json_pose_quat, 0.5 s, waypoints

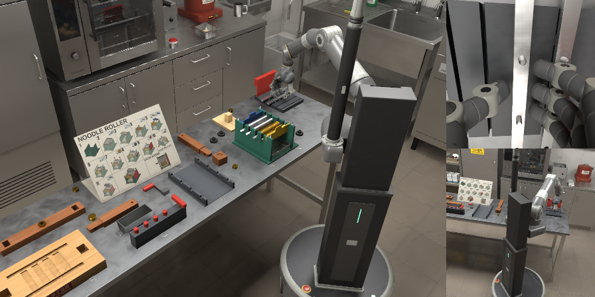R 670 362 897, 5 7 -100, 63 77 9, 24, tips 0 -25 175, 30 22 178, 0 22 178, -30 22 178. Base. Camera -1558 430 2115, 80 10 -59, 13 -99 1
{"arm": {"position": [0.670, 0.362, 0.897], "rotation": [0.013, 0.335, 0.941, 0.042], "gripper": 0.024, "thumb": [0.000, -0.025, 0.175], "index": [0.030, 0.022, 0.178], "middle": [0.000, 0.022, 0.178], "ring": [-0.030, 0.022, 0.178]}, "base": [0.000, 0.000, 0.000]}

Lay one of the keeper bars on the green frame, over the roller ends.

{"arm": {"position": [0.670, 0.362, 0.895], "gripper": 0.015, "thumb": [0.000, -0.021, 0.175], "index": [0.030, 0.018, 0.179], "middle": [0.000, 0.017, 0.178], "ring": [-0.030, 0.018, 0.179]}}
